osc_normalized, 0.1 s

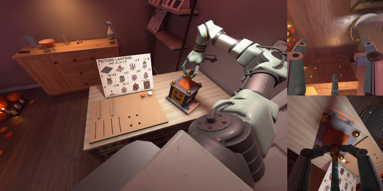R 323 -645 252, 0 0 -100, 13 99 0, 31, tips 0 -24 146, 20 12 147, -20 12 146. L 308 502 277, 0 0 -100, 0 -100 0, 142, tips 0 82 147, 71 -41 147, -71 -41 147. Base. Head -40 46. Camera 85 -53 635, 53 -45 -72, -65 -76 0

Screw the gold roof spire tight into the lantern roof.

[0.000, 0.000, 0.000, 0.000, 0.002, 0.305, 0.55, 0.000, 0.000, 0.000, 0.000, 0.000, 0.000, 0.000, 0.000, 0.000, 0.000, 0.000, 0.000, 0.000, 0.000, 0.000, -1.00, 0.000, 0.000, 0.000, 0.000, 0.000, 0.000, 0.000, 0.000, 0.000, 0.000, 0.000, 0.000, 0.000, 0.000]
